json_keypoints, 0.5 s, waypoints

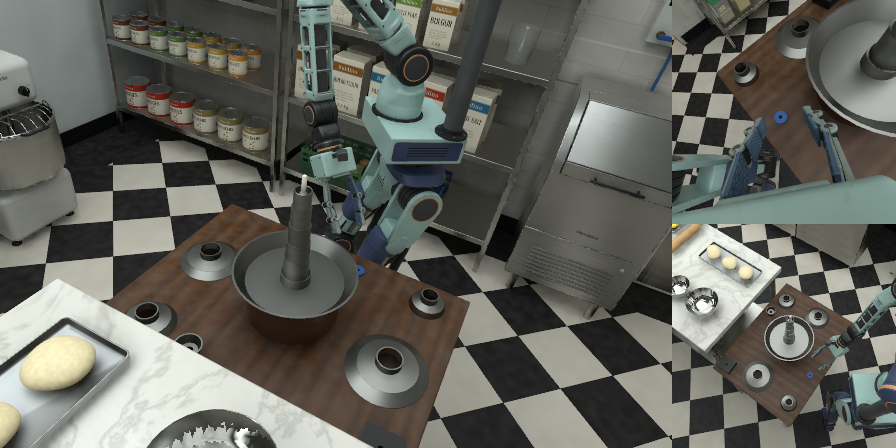R 221 284 151, -23 55 -81, 92 40 1, 65. Base. Camera 537 1191 866, -24 -76 -60, -97 21 12
{"arm": {"points": [249.3, 218.7, 247.2, 182.4, 267.2, 150.3, 260.4, 301.0, 150.7]}, "base": [0.0, 0.0, 0.000]}

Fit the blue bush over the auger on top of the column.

{"arm": {"points": [217.7, 241.3, 162.9, 148.8, 285.7, 65.5, 225.4, 322.6, 65.3]}}
